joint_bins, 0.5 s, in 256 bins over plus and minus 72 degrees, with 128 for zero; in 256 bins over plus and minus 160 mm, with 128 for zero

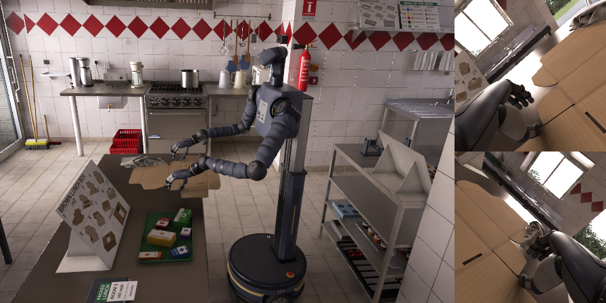R joints 1 35 -12 97 30 -28 4, 564 -295 906, 41 9 -91, 89 19 41, 41, tips 16 19 124, 21 75 125, 4 75 125, -12 76 122, -28 78 109. L joints 40 30 -67 89 0 -46 63, 615 93 904, 31 -7 -95, -93 20 -32, 41, tips 14 -19 124, 21 -75 125, 4 -76 125, -12 -76 122, -27 -78 109. Torso joints 830. Base. Camera 726 1620 1740, -23 -90 -38, -97 24 3

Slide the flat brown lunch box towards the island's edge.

128 129 129 132 128 124 130 138 126 126 128 128 128 128 128 129 128 128 129 128 128 129 128 128 128 128 128 128 128 128 135 129 129 128 128 128 128 128 128 128 128 128 128 128 128 128 128 128 128 128
